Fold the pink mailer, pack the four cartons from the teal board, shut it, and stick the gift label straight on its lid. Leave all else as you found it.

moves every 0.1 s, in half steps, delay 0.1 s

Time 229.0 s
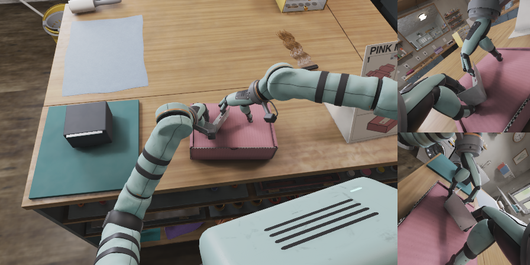C558 R526664368499600500406499534062t507487602i517561605m503561605e610603326 L505664360525597503484507402021t513478605i518444605m503444605e455671291

Rt500499500 Lt500501500
R500498500500500500500 L500498500500500500500t501495500
Lt501493500
hold
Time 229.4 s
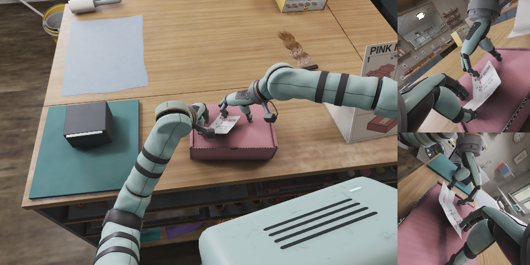C558 R526664369499600500406498533062t508486602i517561605m503561605e610603326 L505664360525597502483506402028t512484605i518444605m504444606e455670291

hold
hold
R502504499499500498500 L499500493492500499500
R503510500499502496500 L497498490486500498500m500497500
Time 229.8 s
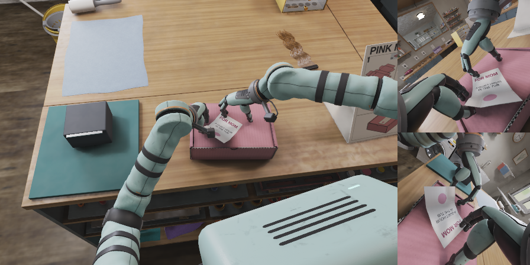C558 R526664369499600500406499534062t507487602i517561605m503562606e610602326 L505664360525597502483506402022t513479605i518444605m503444606e455670291

L498496491494496499500
L499494493507494499500
L502490493513492500500m500501499
R504510499 L502490493514492499500m500502499
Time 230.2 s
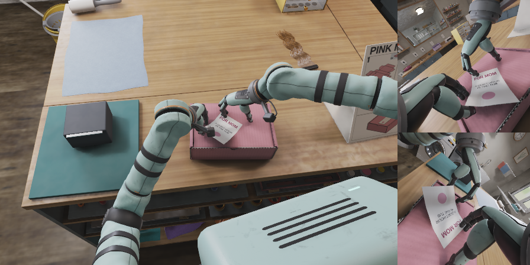C558 R526664369500600500406499534062t507487602i517561605m503562605e610602326 L504663358526597500485504401023t513479605i518444605m503441607e455670291

L501490492518492496500
L503490490520494497500
L503492490522494498500
L504490492519496498500
